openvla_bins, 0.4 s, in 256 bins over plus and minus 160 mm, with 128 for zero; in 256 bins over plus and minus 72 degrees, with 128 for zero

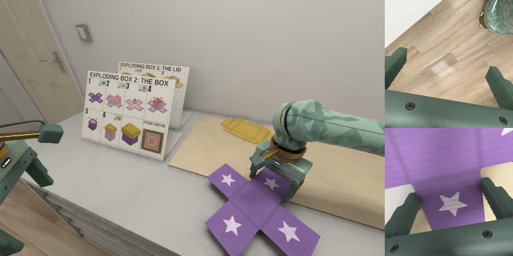R 212 159 410, 0 83 56, -62 -44 65, 86. L -288 143 261, 0 83 56, 35 52 -78, 110. Base. Camera 416, 0 -83 -56

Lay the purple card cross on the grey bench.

55 138 123 128 145 139 185 128 128 128 128 128 128 255 128 128 128
